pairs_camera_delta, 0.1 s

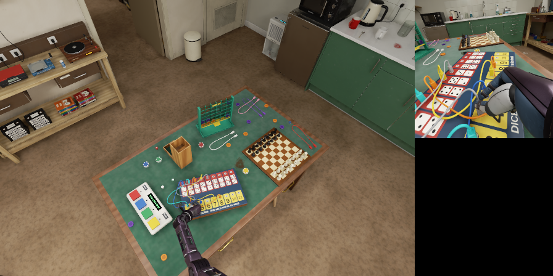R -78 396 1429, -14 -16 98, 98 -15 12, 0, tips 13 31 104, 14 44 105, 6 37 56, -8 34 50, -18 33 45. Base. Camera 1472, 0 -59 -81

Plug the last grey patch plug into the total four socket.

position x=+0 y=+4 z=+5 thumb thumb_x=+2 thumb_y=+20 thumb_z=-8 index index_x=+4 index_y=-20 index_z=-9 middle middle_x=+0 middle_y=+0 middle_z=-1 ring ring_x=+0 ring_y=+0 ring_z=-2 little little_x=+0 little_y=+1 little_z=-1 | base forward=+0 left=+0 turn_left=+0.0
